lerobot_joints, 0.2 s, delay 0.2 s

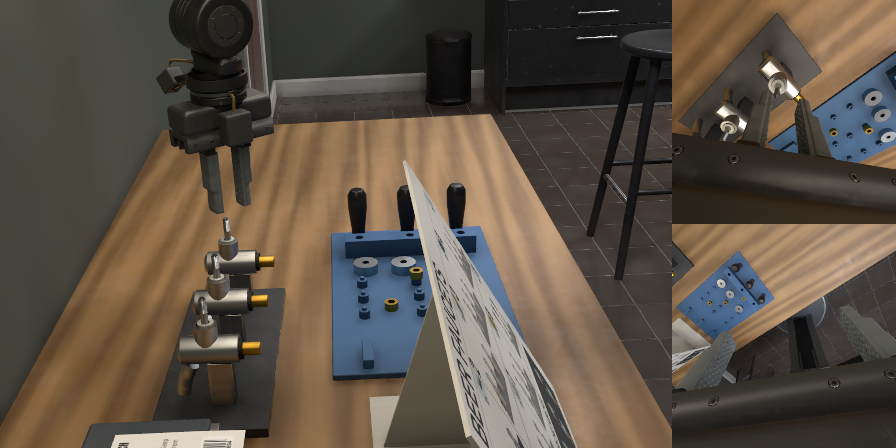R joints 150 -9 -132 96 -29 54 -157, 457 20 511, 0 0 -100, 0 -100 0, 110. L joints 90 44 -114 77 -66 5 91, 563 417 158, 0 0 -100, -56 -83 0, 25. Torso joints 904. Camera 67 1291 552, 35 -85 -40, -93 -36 -5
{"right_j1.pos": 149.9, "right_j2.pos": -8.9, "right_j3.pos": -131.6, "right_j4.pos": 95.6, "right_j5.pos": -29.1, "right_j6.pos": 53.9, "right_j7.pos": -157.4, "right_grip.pos": 100, "left_j1.pos": 89.7, "left_j2.pos": 43.6, "left_j3.pos": -114.3, "left_j4.pos": 77.4, "left_j5.pos": -66.1, "left_j6.pos": 5.0, "left_j7.pos": 91.0, "left_grip.pos": 23, "t1.pos": 904.1}

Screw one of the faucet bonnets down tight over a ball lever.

{"right_j1.pos": 149.8, "right_j2.pos": -8.9, "right_j3.pos": -131.5, "right_j4.pos": 95.5, "right_j5.pos": -29.3, "right_j6.pos": 54.0, "right_j7.pos": -157.6, "right_grip.pos": 100, "left_j1.pos": 91.3, "left_j2.pos": 45.0, "left_j3.pos": -113.0, "left_j4.pos": 94.7, "left_j5.pos": -68.1, "left_j6.pos": -0.5, "left_j7.pos": 106.8, "left_grip.pos": 41, "t1.pos": 903.4}
